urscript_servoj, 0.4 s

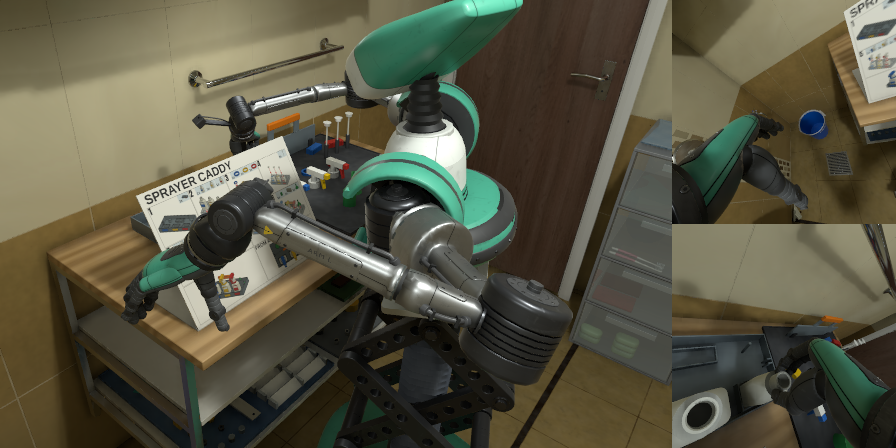R joints 98 50 -96 96 55 -100 111, 556 -308 133, -1 -2 -100, 39 -92 2, 19, tips 15 27 124, 24 61 125, 6 60 126, -10 43 56, -22 42 51. L joints 90 131 -62 133 105 -66 7, 302 438 282, -1 0 -100, -100 0 1, 96, tips 15 12 123, 21 -106 124, 4 -106 125, -12 -107 122, -28 -104 102. Torso joints 243. Base. Camera -43 959 797, 21 -83 -52, -96 -27 4
servoj([1.7073, 0.8780, -1.6798, 1.6781, 0.9627, -1.7463, 1.9397]) # right
rq_move(204) # right
set_thumb([0.015, 0.027, 0.124]) # right
set_index([0.024, 0.061, 0.125]) # right
set_middle([0.006, 0.060, 0.126]) # right
set_ring([-0.010, 0.043, 0.056]) # right
set_little([-0.022, 0.042, 0.051]) # right
servoj([1.5672, 2.2787, -1.0784, 2.3294, 1.8386, -1.1565, 0.1137]) # left
rq_move(0) # left
set_thumb([0.015, 0.012, 0.123]) # left
set_index([0.021, -0.106, 0.124]) # left
set_middle([0.004, -0.106, 0.125]) # left
set_ring([-0.012, -0.107, 0.122]) # left
set_little([-0.028, -0.104, 0.102]) # left
set_torso([0.243])
set_base([0.000, 0.000, 0.0000])

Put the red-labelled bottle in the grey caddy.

servoj([1.7081, 0.8776, -1.6789, 1.6775, 0.9633, -1.7476, 1.9388]) # right
rq_move(192) # right
set_thumb([0.015, 0.024, 0.124]) # right
set_index([0.024, 0.064, 0.125]) # right
set_middle([0.006, 0.063, 0.126]) # right
set_ring([-0.010, 0.044, 0.056]) # right
